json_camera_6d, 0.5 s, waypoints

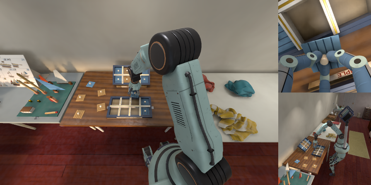R -35 2 784, -3 55 83, -58 -69 44, 9, tips 0 -13 146, 11 6 146, -10 6 146. Base. Camera 713, 0 -58 -82
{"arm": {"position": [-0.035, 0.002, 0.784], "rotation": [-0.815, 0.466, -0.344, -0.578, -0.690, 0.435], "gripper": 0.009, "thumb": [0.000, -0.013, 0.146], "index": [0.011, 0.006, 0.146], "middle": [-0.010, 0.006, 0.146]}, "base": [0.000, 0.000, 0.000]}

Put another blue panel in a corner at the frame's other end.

{"arm": {"position": [-0.165, 0.042, 0.756], "rotation": [-0.734, 0.548, -0.401, -0.676, -0.644, 0.359], "gripper": 0.000, "thumb": [0.000, -0.003, 0.141], "index": [0.000, -0.002, 0.140], "middle": [0.000, -0.002, 0.139]}, "base": [0.000, 0.000, 0.000]}
